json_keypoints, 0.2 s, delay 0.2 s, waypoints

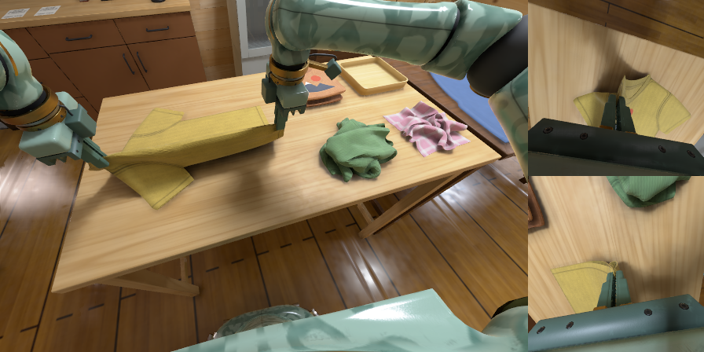R 559 -120 98, 9 2 -100, -99 -12 -10, 4. L 515 270 100, 11 1 -99, 99 12 11, 4. Base. Head -11 56. Camera 205 -13 411, 55 -11 -83, -19 -98 0
{"right": {"points": [547.5, -122.8, 217.5, 570.3, -118.6, 99.2, 547.0, -121.3, 97.0]}, "left": {"points": [502.3, 269.1, 219.8, 526.9, 271.8, 101.7, 503.3, 268.9, 99.2]}, "base": [0.0, 0.0, 0.000], "head": [-0.190, 0.973]}

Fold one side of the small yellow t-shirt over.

{"right": {"points": [537.6, -120.8, 267.5, 559.5, -116.8, 149.1, 538.2, -119.3, 147.1]}, "left": {"points": [492.3, 270.9, 269.7, 515.5, 273.6, 151.6, 495.0, 270.9, 149.3]}}
